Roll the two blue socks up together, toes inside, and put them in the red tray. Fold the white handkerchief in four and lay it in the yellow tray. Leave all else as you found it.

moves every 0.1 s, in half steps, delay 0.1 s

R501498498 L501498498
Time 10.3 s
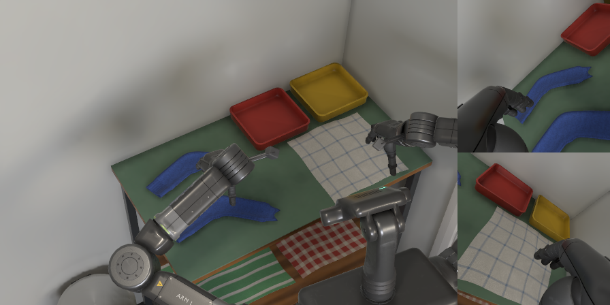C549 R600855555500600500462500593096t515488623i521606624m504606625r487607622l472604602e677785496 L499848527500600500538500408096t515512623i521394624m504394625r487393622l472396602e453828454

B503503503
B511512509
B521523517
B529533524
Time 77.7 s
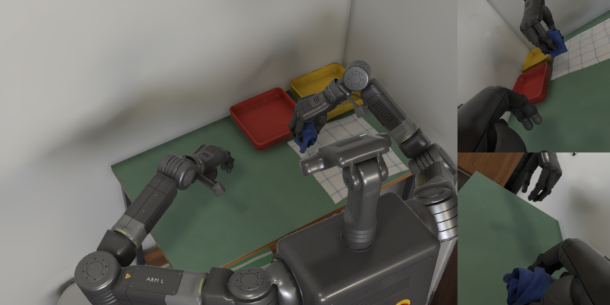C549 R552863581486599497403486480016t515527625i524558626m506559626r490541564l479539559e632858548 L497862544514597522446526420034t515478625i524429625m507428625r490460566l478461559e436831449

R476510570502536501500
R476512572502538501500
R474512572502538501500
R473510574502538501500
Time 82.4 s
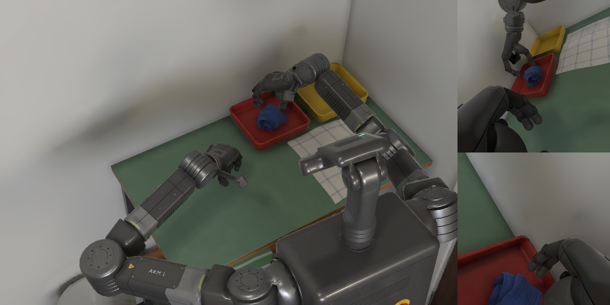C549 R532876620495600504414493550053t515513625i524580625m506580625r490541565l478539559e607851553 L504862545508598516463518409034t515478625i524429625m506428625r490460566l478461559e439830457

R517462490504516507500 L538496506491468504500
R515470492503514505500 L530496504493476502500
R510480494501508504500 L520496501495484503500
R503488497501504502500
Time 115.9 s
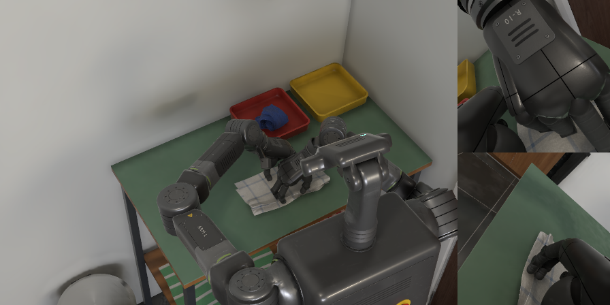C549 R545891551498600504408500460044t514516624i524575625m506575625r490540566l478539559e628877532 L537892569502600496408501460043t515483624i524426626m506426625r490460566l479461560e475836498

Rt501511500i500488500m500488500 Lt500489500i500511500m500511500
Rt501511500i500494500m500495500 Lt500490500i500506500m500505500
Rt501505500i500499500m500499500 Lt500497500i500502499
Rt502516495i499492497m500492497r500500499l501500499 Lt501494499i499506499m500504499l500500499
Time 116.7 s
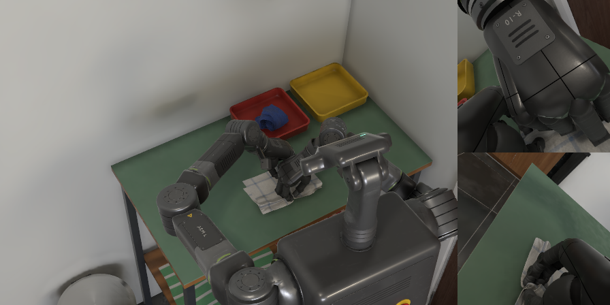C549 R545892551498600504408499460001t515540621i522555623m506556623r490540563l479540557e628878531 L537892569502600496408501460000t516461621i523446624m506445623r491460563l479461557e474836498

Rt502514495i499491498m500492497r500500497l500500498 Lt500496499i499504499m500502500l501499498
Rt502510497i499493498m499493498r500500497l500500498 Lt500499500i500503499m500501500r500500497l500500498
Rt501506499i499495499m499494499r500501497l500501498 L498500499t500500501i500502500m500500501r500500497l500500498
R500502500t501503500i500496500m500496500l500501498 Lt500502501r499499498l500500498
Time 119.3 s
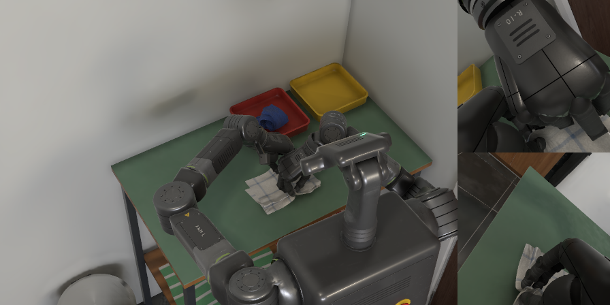C549 R545885551500600505408502460001t515537624i524552625m506553625r490542556l478542551e626875535 L537885569505600497409504460000t516461623i524447625m505451623r490458557l478459552e472834497

R498476499501500498500 L498476499501500498500
R498486499 L501486498
Lt501482493
Li495511496
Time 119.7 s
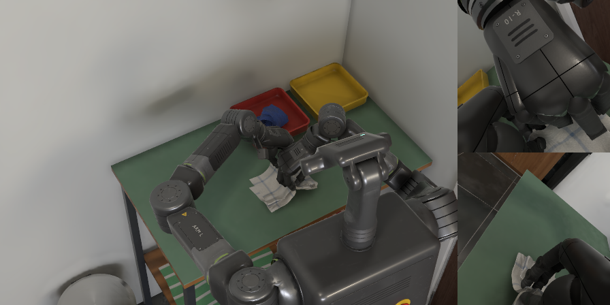C549 R545880552502600505408504460001t515537624i524552625m506553625r490543556l478542551e624873538 L537880569507600498409506460000t517461623i526448625m505451623r490457556l478458551e471832497

L499498498
hold
Li497513495
Lm500506498
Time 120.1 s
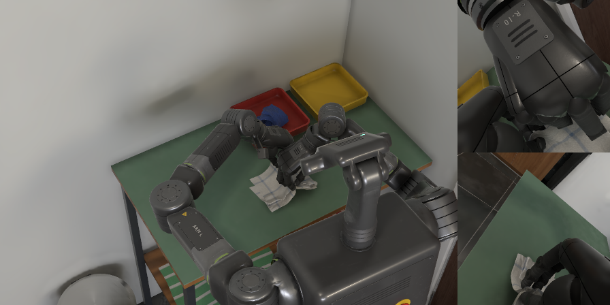C549 R545880552502600505408504460001t515537624i524552625m506553625r490543556l478542551e624873538 L537880569507600498409505460000t516461623i523447626m505451623r490457556l478458551e471832497

hold
Lt501481492m500506497
hold
Lm499506497
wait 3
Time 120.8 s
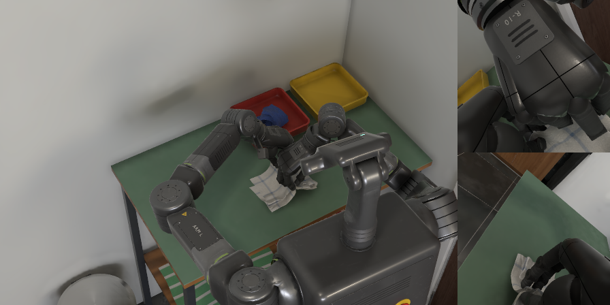C549 R545880552502600505408504460001t515537624i524552625m506553625r490543556l478542551e624873538 L537880569507600498409505460000t516461624i525448626m505452623r490457556l478458551e471832497

R499486496503500497500 L499486498501500496500
R499470496505500491500e489476524 L499470498505500491500e489492495
R497450497506500487500e487448546 L497450497506500487500
R495436496507500481500e485426560 L495436496509500484500
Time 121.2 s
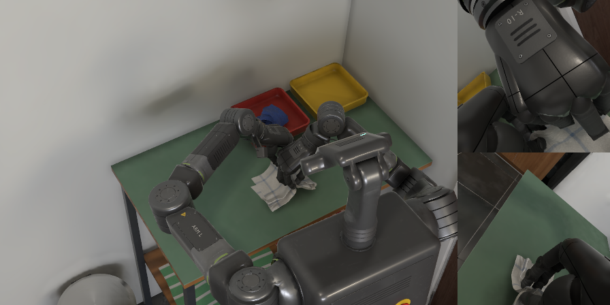C549 R545877551505600507409507460001t515537624i524552625m506553625r490543556l478542551e623871540 L537877570510600499409509460000t516461624i525448626m505453623r490457556l478458551e470831496

R489436493510500478500e471420558 L488436492510500478500
R480446490510500478500e458424548 L478446488511500476500
R464472482510500478500e447438535 L464474482511500476500
R451500476510500478500e440450523 L451502476510500478500
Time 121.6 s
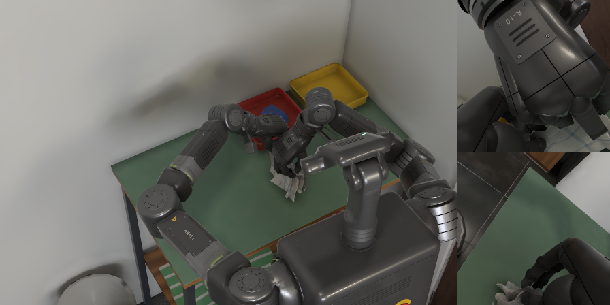C549 R543865551520597514411523461001t515537624i524552625m506553625r490543556l478542551e617855552 L535865569524597506411525461000t516461623i525448626m505453623r490457556l478458551e464831492

R445526474507500481500t502520492i498490496m500490495e446462514 L447528475507500481500
R447540475506500487500e458466511 L447542475506502485500
R451550476505500491500e462478504 L451550476503502488500
R453550477504500495500m498489495e458498495 L453550477502500492500
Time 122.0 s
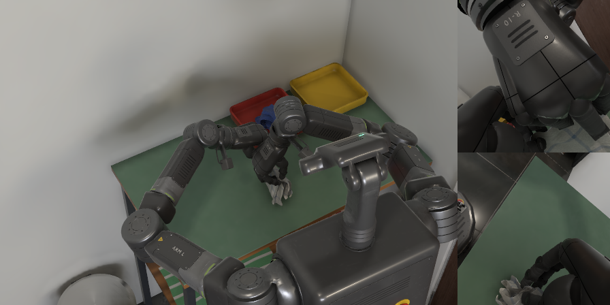C549 R533869546533592519415538463000t515537624i525551625m507553625r490543556l478542551e606845556 L525869564538592512416539463000t517461623i525448626m505453623r490457556l478458551e456841481

R451550476501500496500t502521492 L451552476
R451550476501500498500 L451550476501500496500
R453544477502500499500 L452544478
R454540477 L454540479
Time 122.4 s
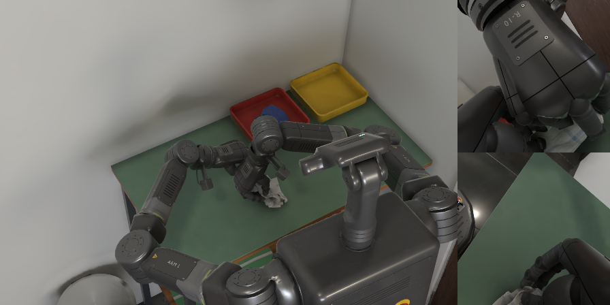C549 R522880541537590520417542463000t515536624i525551625m505553625r490543556l478542551e596847553 L514880559542590513418544464000t517461623i525448626m505453623r490457556l478458551e453849473

R456532479 L456532479501500498500
R460522481501500498500 L458524480
R462514481 L462516481
R466510482 L466510482e490498485
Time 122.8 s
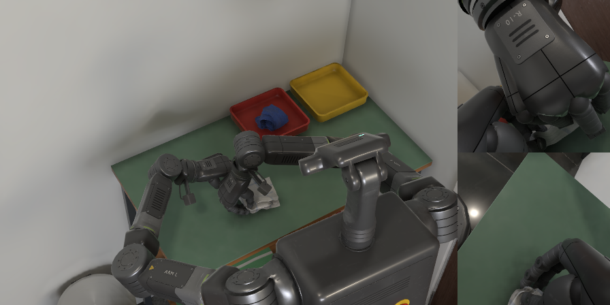C549 R512888537539590521418544464000t515536624i525551625m505553625r490543556l478542551e587849549 L504888555543589514418545464000t517461623i525448626m505453623r490457556l478458551e452853467

R475508487 L475506487e491496489
R484504491502500501500 L486504492502500499500e496500493
L495502496
L498498499500500500500
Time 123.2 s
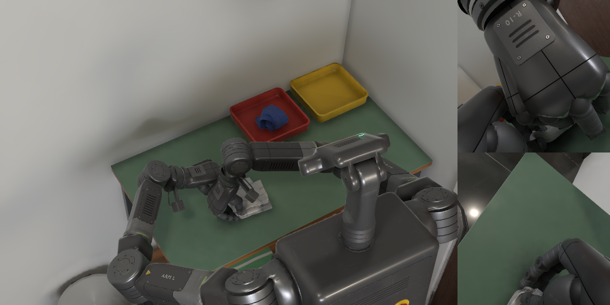C549 R506890534539589522418545464000t515536624i525551625m505553625r490543556l478542551e581849547 L498890552544589515419546464000t517461623i525448626m505453623r490457556l478458551e450853464

R502498499 L502498499
hold
hold
hold
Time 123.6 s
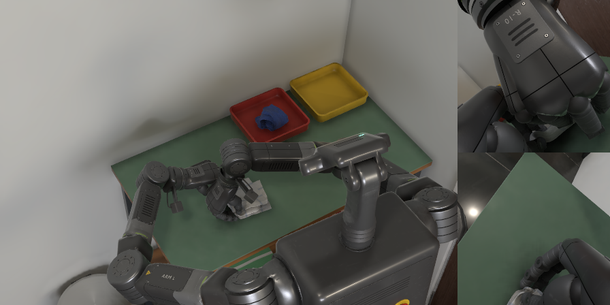C549 R506890534539589522418545464000t515536624i525551625m505553625r490543556l478542551e580849546 L498890552544589515419546464000t517461623i525448626m505453623r490457556l478458551e450853464

R504498499 L504498501
L506496502
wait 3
Rt502518493i497494497m500492495r500500501l500500501 Lt501484494i496509496m501502498
R502496501499500502500t501504498i499506500m501505499r500499504l501498502 L502498499499500502500t499499498i499496499m501490501r500500502l500501501
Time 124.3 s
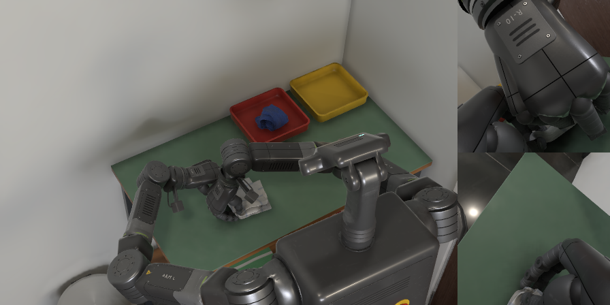C549 R506890534539589522418545464000t515536624i525551625m505553625r490543556l478542551e581849546 L498890552544589514419546464000t517461623i525448626m505453623r490457556l478458551e450852464

Rt500487500i501519501m501519500r500498508l500499504 L502496499499500504500t499516501i501479501m501476502r500502507l501502504
R502494499499500504500t500480501i500518500m501521500r500499506l500498505 L500494500499500504500t498523501i501476500r500502505l501502505
R502494499496500505500t500480501i500519500m500518500 L500494500499500504500i499481499m500481501r500501503
R502494499496500505500t500490500i499510500m500508500r500500502l500500502 L502494499498500506500i499493498r500500502
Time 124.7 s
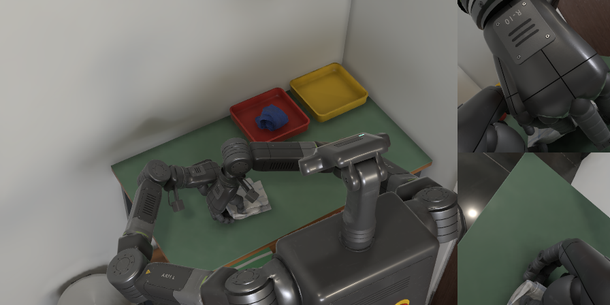C549 R506890534538590522417543464025t515527624i525566625m506568625r490541563l478540555e581849547 L498890552542589514418545464026t515472624i525431627m506433625r490459561l478460555e450852464

R502494501498500506500r500500502l501500502 L502496499496500505500t500508500i499499499l500500502
R502494501498500506500i500504500 L501494498496500505500t500507500m500499500r500500502
R502494499498500508500i500502500r500499501l500500502 L501492498498500508500t500506501r500500502l500500502
R501492498495500509500r500499501l500500502 L501492498497500510500r500500502
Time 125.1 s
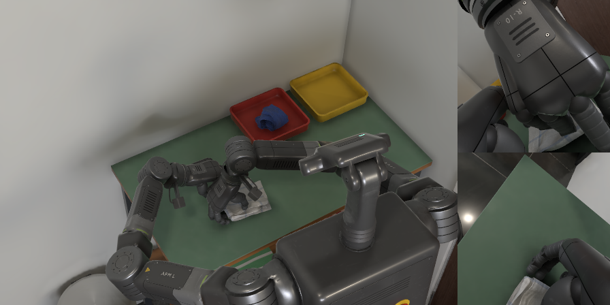C549 R505889534533592519415538463044t515517624i524577625m506576625r490541565l479539558e584850547 L497889552538592512416540463045t515484624i524424625m506423625r490459564l478460558e449849465

R501490498495500511500i500499500 L501490498494500513500t500500501
R501490498494500513500 L501488498494500515500t500497500r500501501l501500501
R502488499494500515500 L498486499494500515500
R504484499493500517500 L493486496494500515500l501501501
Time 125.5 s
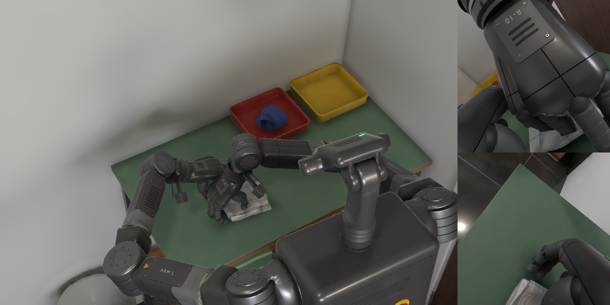C549 R505888534526595516413531462044t515517624i524577625m506576625r490540566l478539560e586852548 L497887552531595509413532462046t515485625i524424625m506424625r490459565l478460559e448846466

R509478498493500519500 L485476496493500517500t500499500
R515472498493500519500 L475470493491500518500
R518470501491500518500 L466466488493498519500
R518470503491502516500 L455464481493492517500
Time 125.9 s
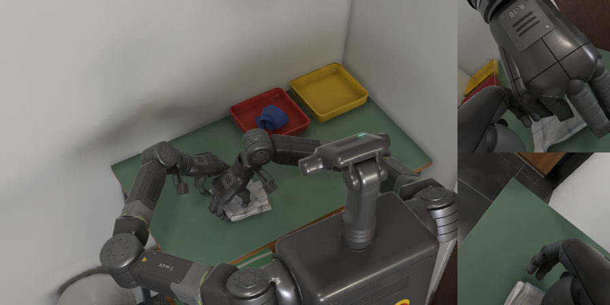C549 R506883534514598511410517461044t515517624i524576625m506576625r490540566l478539560e593854549 L493883551519598504410519460044t515483624i524424625m506424625r490460566l479461560e446840467

R512474508494502513500 L442462469497482512500e469464456
R506482514497502510500 L429462456501474504500e460468427
R502488521498504508500 L418462442504466499500
R499492525496504505500 L416462435507460496500
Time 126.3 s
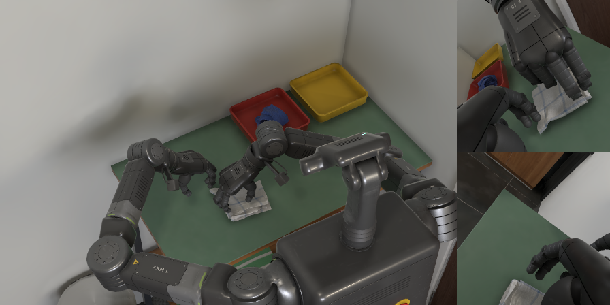C549 R508878536503600507408506461044t515517624i524576625m506576625r490540566l478539560e599855550 L480876545510599503414510449044t515483624i524424625m506424625r490460566l479461560e440833458

R497492526497504503500 L413460432507458496500
R499492527499504504500 L412462434507460496500
R499494525499504504500 L418464438507460496500
R500494523499504504500 L426468444507464496500
